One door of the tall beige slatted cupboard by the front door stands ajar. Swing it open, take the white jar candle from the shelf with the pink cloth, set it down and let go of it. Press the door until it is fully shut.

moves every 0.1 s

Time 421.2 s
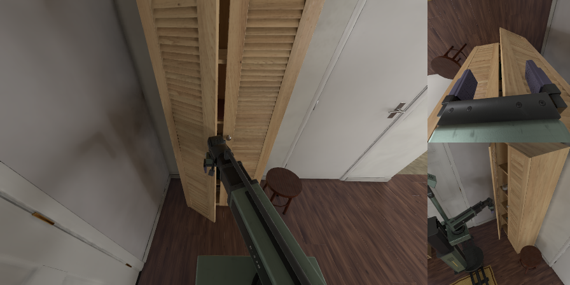C540 R507652376500600500400500501094e515604352

R500500500500500500462
R501500499499501501500
R503500498499502502460
R505500495498504504460
R507499492496507507460
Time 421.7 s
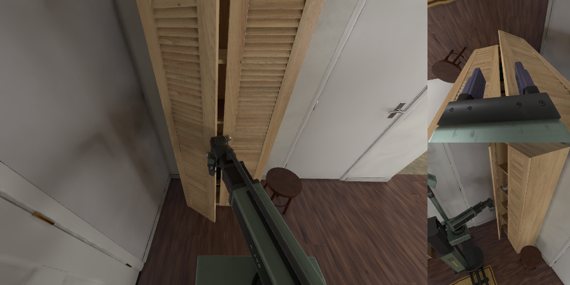C540 R508652374495600497400495505052e517604351

R509498490494508509460
R510497489493509510460
R509496490494509510470
R508496491494509510500
R508495493493510510500
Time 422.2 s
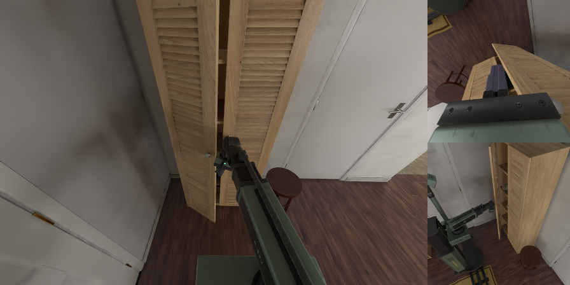C540 R513650369475596488405478524000e528604350

R507494495494510510500
R506493496494509510500
R506492498493509510500
R507491500493510510500
R506490501493510510500
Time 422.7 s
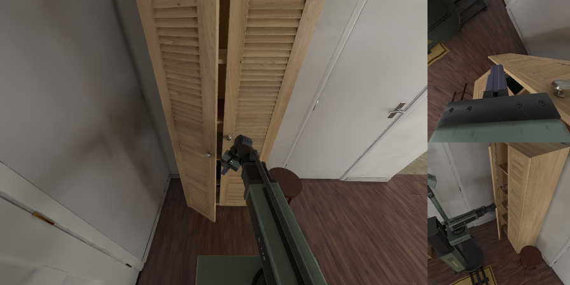C540 R517646367455587483417466544000e540604351

R506490503494509510500
R506489504494509510500
R506488505493510510500
R505488506493510510500
R505488506493509509500
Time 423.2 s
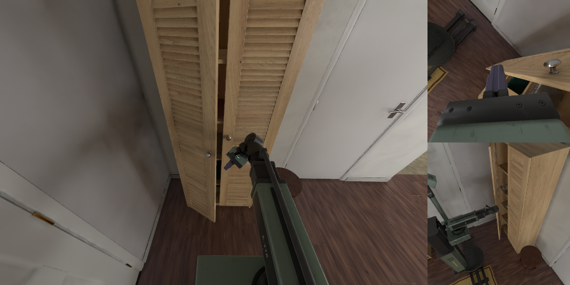C540 R520640370436575483434458563000e549604353

R505487506493509509500
R505486507493510510500
R505486508493510510500
R504486508493509510500
R504485509493509510500
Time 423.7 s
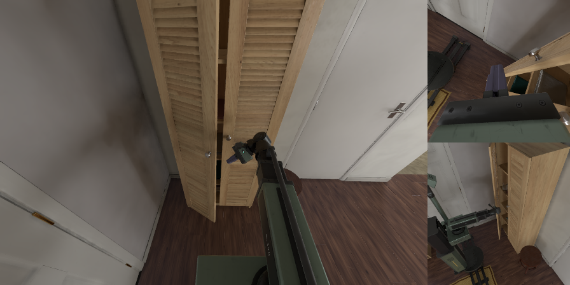C540 R522633374421559487455458579000e558604356

R503485510493509510500
R503485510493509510500
R502484511493509510500
R502484512493509510500
R501484513493509510500
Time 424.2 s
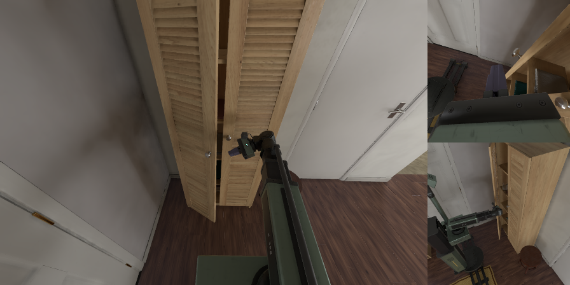C540 R524624380410542494477463590000e564604358

R501484513492509510500
R500484513492509510500
R500484514493509510500
R500484514493509510500
R500484514493509510500
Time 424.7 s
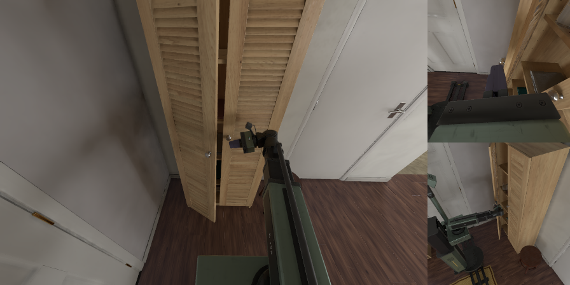C540 R524616388403525505499475597000e567604361

R499484515493509510500
R499484515493509510500
R499485515493509510500
R499485514493509510500
R500486514493509510500
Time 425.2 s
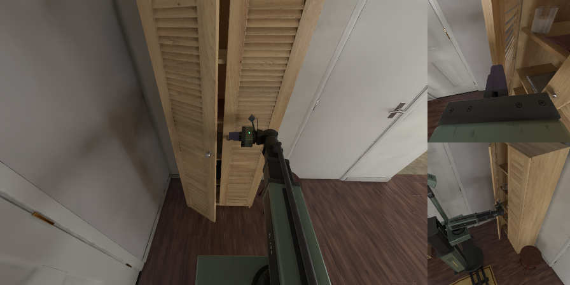C540 R523608396402508520519490598000e567604362

R500487513493508509500
R500489511495506508500
R500493507497504505500
R500496503498503503500
R500498501
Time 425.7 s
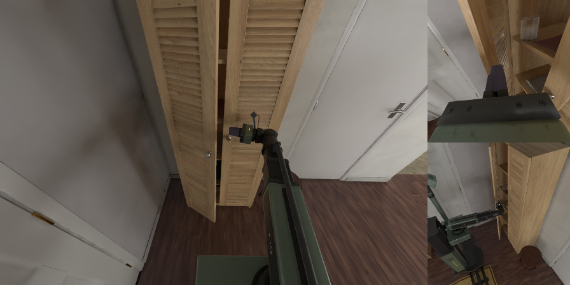C540 R524604400404500528528500596000e566604362

hold
hold
hold
R500497500e500497501
R500490500e500490501
R500483500e500483501
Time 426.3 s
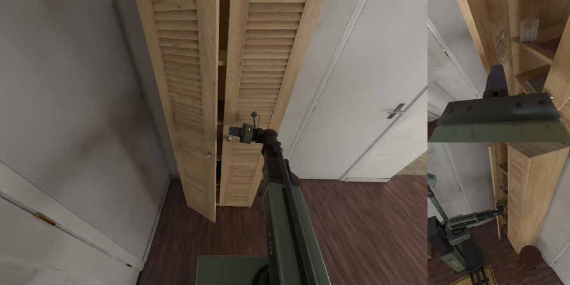C540 R524603400404500528528500596000e566605362

R500480500e500480501
R500483500e500483501
R500491500e500491500
hold
hold
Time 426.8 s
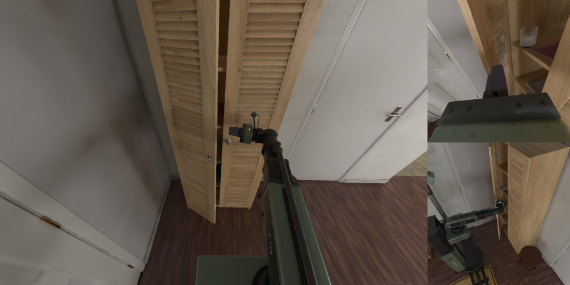C540 R524604400404500528528500596000e566604362

R495500502
R487500505
R477500508
R469500510
R466500509
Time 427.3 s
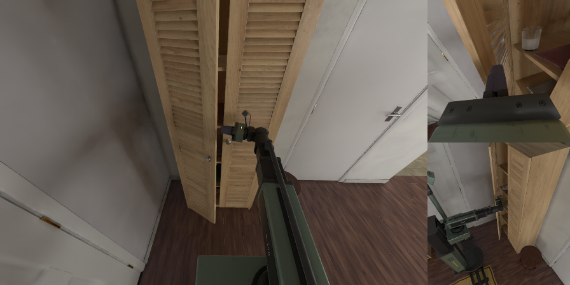C540 R512603404404500528528500596000e559604365

R467500505
R473500497
R477500488
R479500478500501500500
R476500470500502500500
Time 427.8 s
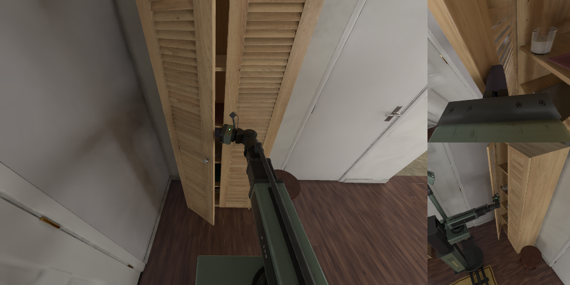C540 R498604398404500529529500596000e546604361

R472500465500503500500
R470500464500503500500
R467500465500503500500
R465500466500502500500
R463500469500502500500
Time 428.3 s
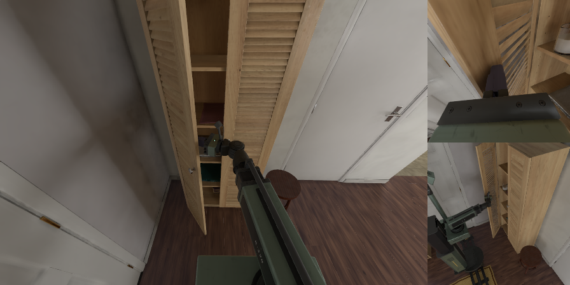C540 R480604379406500534534500594000e533604340

R462500472500503500500
R459500474500503500500
R458500477500502500500
R457500481500502500500
R458500484500503500500
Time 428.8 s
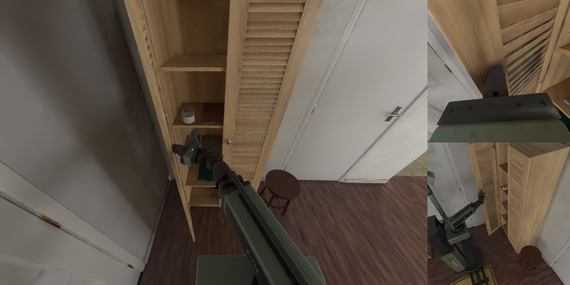C540 R458604367408500540540500592000e515604326

R461500488
R465500491500502500500
R470500495500502500500
R474499496
R479500498500501500500
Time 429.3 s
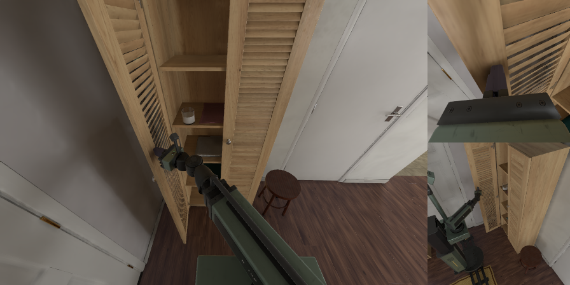C540 R441604363410500543543500590000e500604322

R483500499
R488500499
R493500499
hold
hold
hold
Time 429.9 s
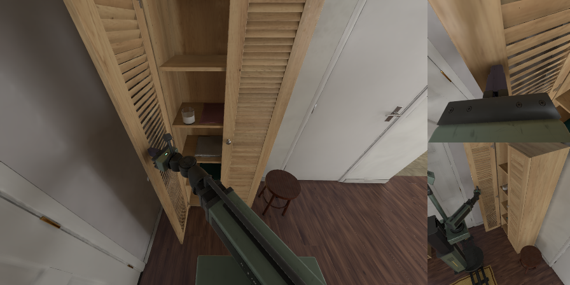C540 R436604362410500543543500590000e495604321

R502500504500502500500
R505500509500504500500
R510500516500507500500
R514500522500511500510
R516500526500513500507
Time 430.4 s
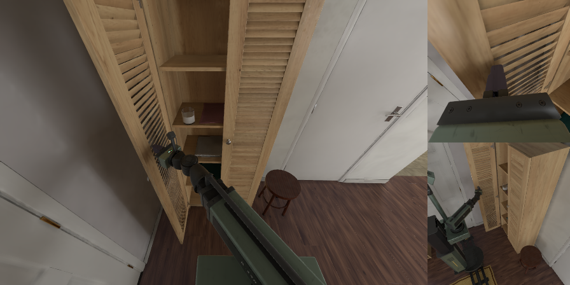C540 R440604369415500553553500585000e496604323

R518500529500513500514
R518500530500514500500
R517500529500514500525
R516500529500514500500
R516500529500514500540
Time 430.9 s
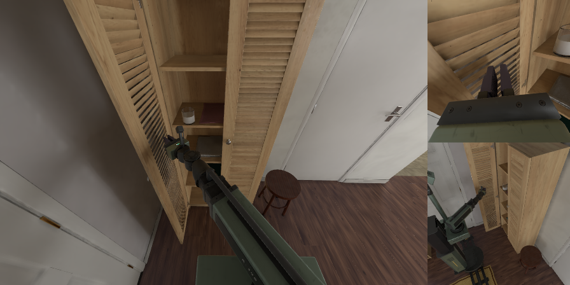C540 R449604385431500572572500569010e497604329

R514500529500514500540
R513500529500514500540
R513500529500514500540
R512500528500514500540
R511500528500514500533
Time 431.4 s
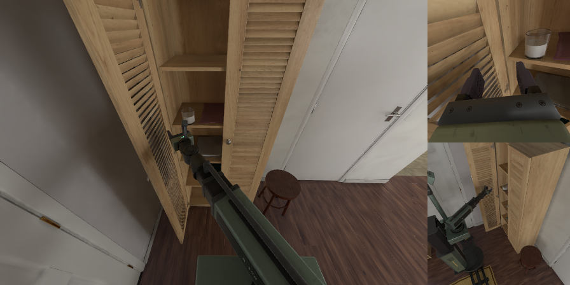C540 R457604401451500587587500549070e494604337

R510500529500514500523
R509500529500513500500
R508500528500513500500
R506500528500513500500
R505500528500513500500
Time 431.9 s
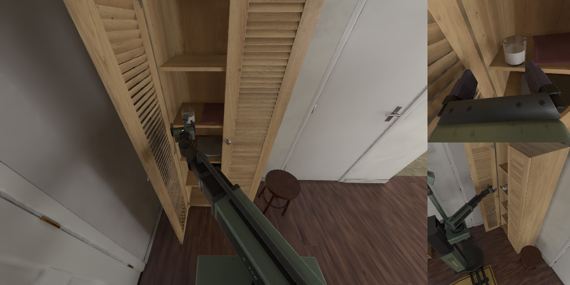C540 R461604416474500597597500526093e487604348

R504500528500513500500
R503499528500513500500
R501499526500512500500
R501500523500511500500
R501500517500508500500
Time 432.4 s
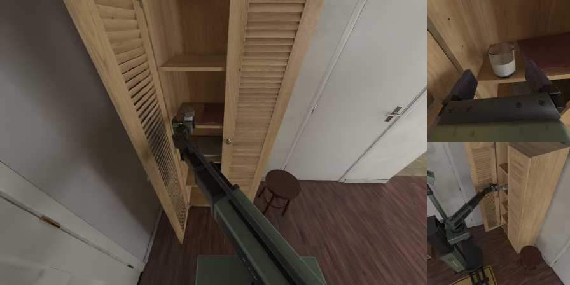C540 R463604431497500600600500503093e478604361

R500500510500505500500
R500500504
hold
hold
R500502505499500500500
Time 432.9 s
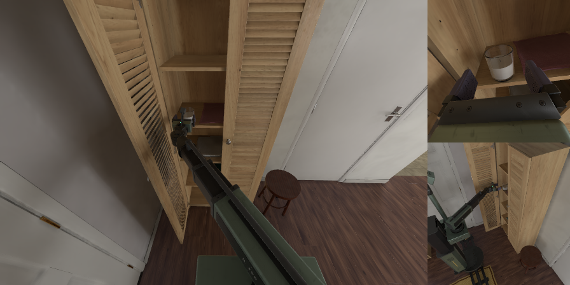C540 R463604434502500600600500498093e476604364

R500504512497500500500
R500508521495500500500
R499511527493500500500
R499512530493500500500
R499511529493500500500
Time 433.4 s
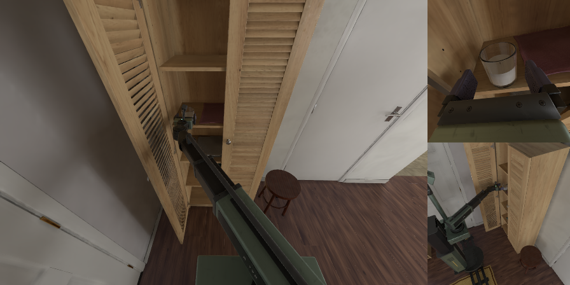C540 R463608445502509600600500498093e475604375

R500509526494500500500
R501507523496500500500
R500505520497500500500
R500502516
R501501511
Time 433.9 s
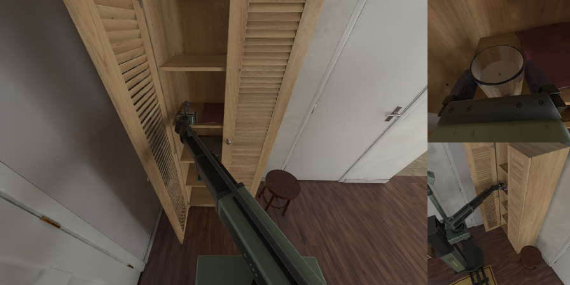C540 R463611458502516599600500498093e474604388

R501500507
hold
hold
R500500500500500501460
R500500500500500501460
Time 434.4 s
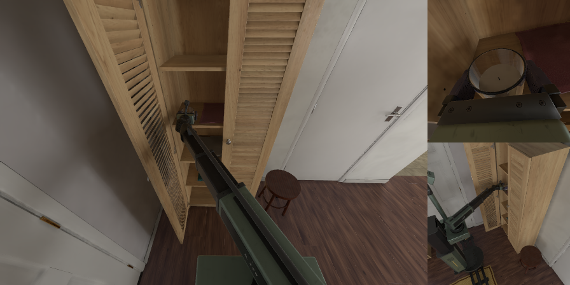C540 R463611460502516599600500498093e474604390

R500500500500500500460
hold
R499500500500500500460
R499500500500500500490
R499500500500500500490
R500497499502500500490
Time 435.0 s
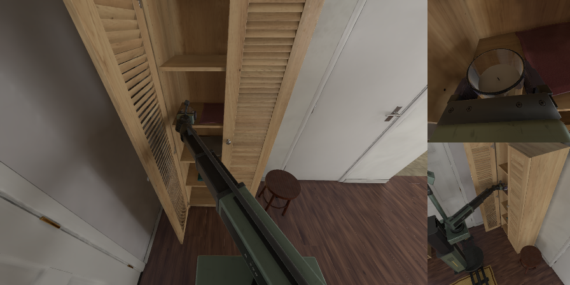C540 R463611460502516599600500498080e474604389

R500493497504499500500
R500487495508500500500
R500483492510500500500
R500484488509500499500
R500487484507500499500
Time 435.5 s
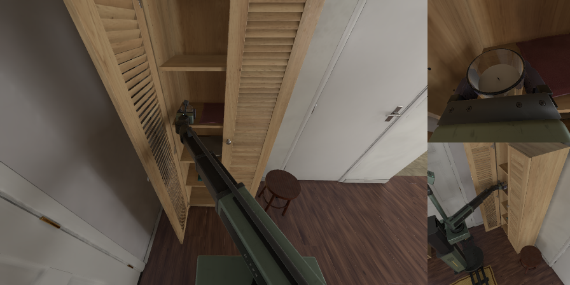C540 R463605456501503600600500499080e474604385

R500493484
R500497488
R500499494
R500499498
hold
hold
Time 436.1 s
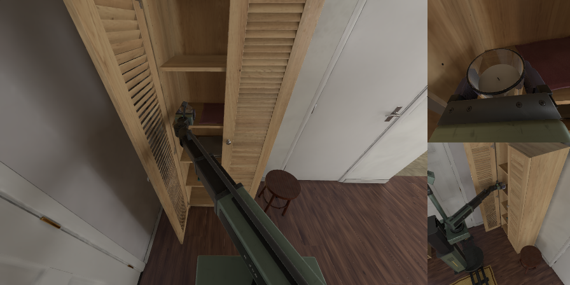C540 R463604451501500600600500499080e475604380

R505500496
R511500491
R522499482
R532499475
R539499471
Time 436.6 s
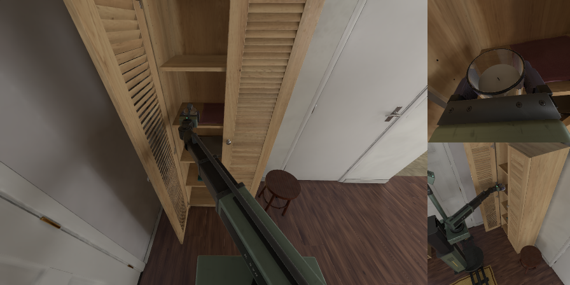C540 R472604444501500600600500499080e483604373

R541499469
R543500469501501500500
R544500470
R544500472500501500500
R545499474
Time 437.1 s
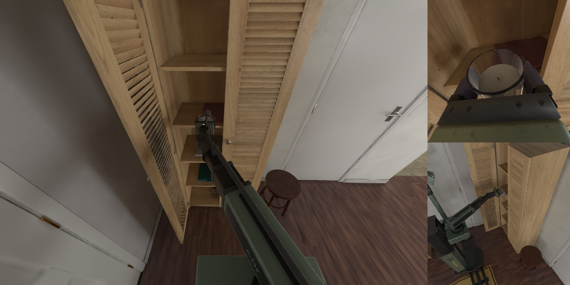C540 R495604427502500600600500498080e504604355

R546499476500501500500
R547499478500502500500
R548499481
R549499485500502500500
R550499488
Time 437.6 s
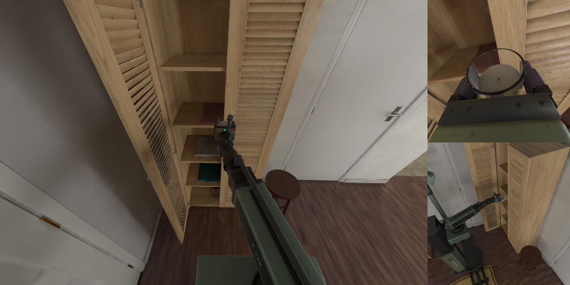C540 R521603416504500600600500496080e525604343

R550499491500502500500
R550499493
R550500495
R549500497500502500500
R548499498
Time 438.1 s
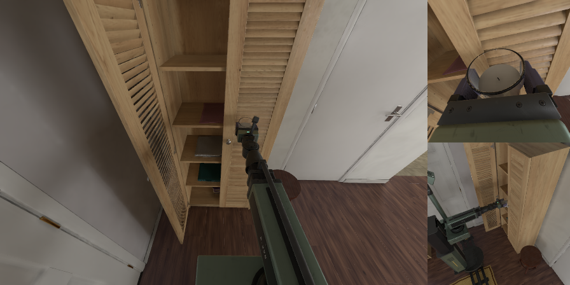C540 R549603413506500600600500494080e546604339

R547499498
R548500498500502500500
R549500499
R549500500
R549500501
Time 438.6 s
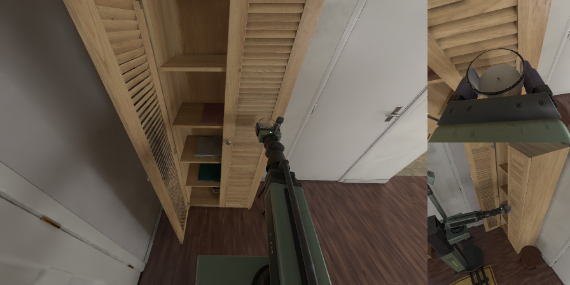C540 R576604412508500600600500492080e566604339

R549500502
R549500504501501500500
R549500507
R548500510500501500500
R548499512
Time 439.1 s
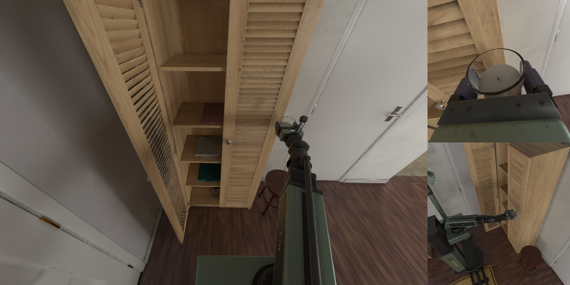C540 R603604415508500600600500492080e588604344

R548499515
R547500518
R546502520499500500500
R545503522497500501500
R544505523496500501500
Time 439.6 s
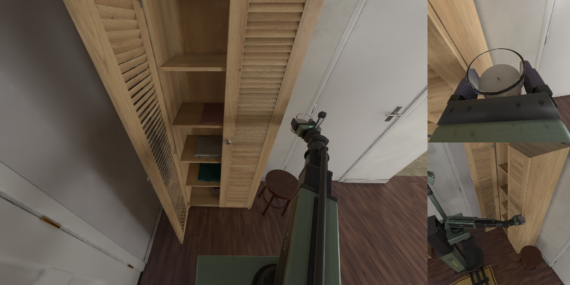C540 R629605426508502600600500492080e611604356

R542507524496500500500
R540509525495499500500
R539510526495499500500
R538509527495500500500
R538508527496500500500
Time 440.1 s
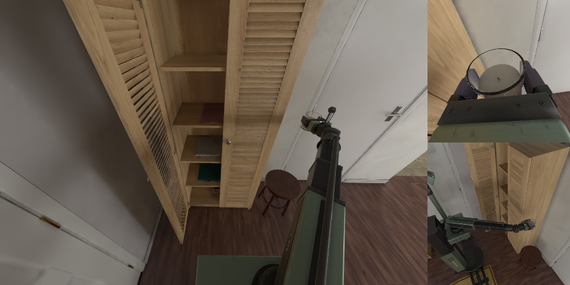C540 R651609440507511599600500493080e633604371

R537505526496499500500
R533504524497499500500
R524502518
R515501511499500500500
R506500504
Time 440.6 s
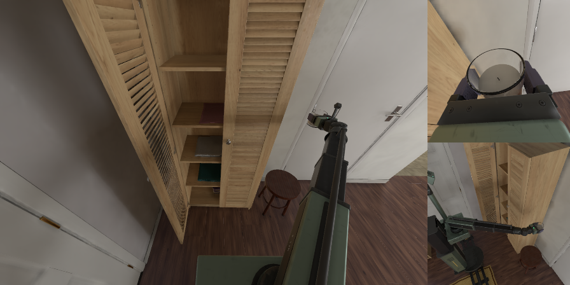C540 R666612451505516599600500495080e648604384

hold
hold
R500499499
hold
R500500500
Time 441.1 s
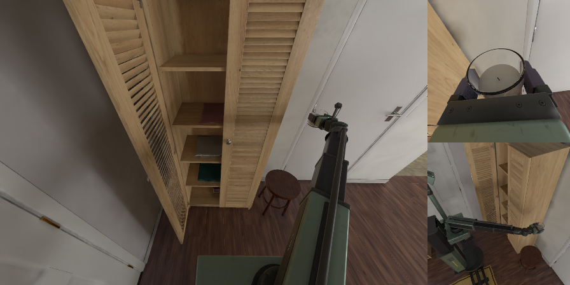C540 R667612452505516599600500495080e649604384

R500502500
R500505500e500507500
R500509499e500510500
R499513499e500514500
R499516500e500517500
